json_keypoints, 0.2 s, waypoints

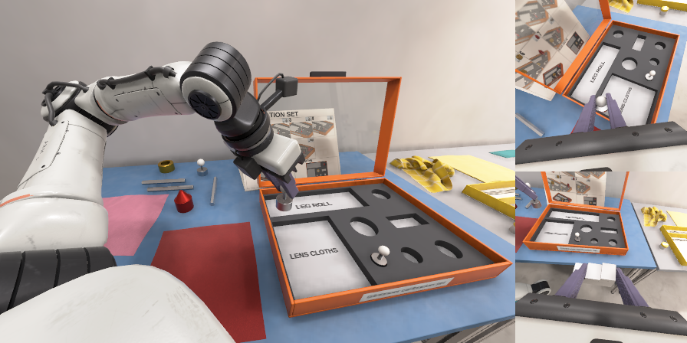R 431 -220 184, 49 54 -68, 74 -67 0, 67. L 401 239 175, 57 -2 -82, -4 -100 -1, 24. Base. Head 45 30. Camera 134 64 398, 61 61 -50, 71 -71 0
{"right": {"points": [372.2, -284.4, 265.7, 399.3, -190.5, 183.7, 463.6, -248.7, 184.1]}, "left": {"points": [331.9, 241.5, 273.2, 399.7, 217.5, 174.6, 401.6, 261.4, 175.0]}, "base": [0.0, 0.0, 0.000], "head": [0.784, 0.523]}

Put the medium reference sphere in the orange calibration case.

{"right": {"points": [371.7, -285.1, 266.7, 402.5, -194.1, 185.2, 459.5, -245.7, 185.4]}, "left": {"points": [353.1, 204.4, 270.7, 421.2, 181.6, 172.6, 423.4, 219.6, 172.7]}}
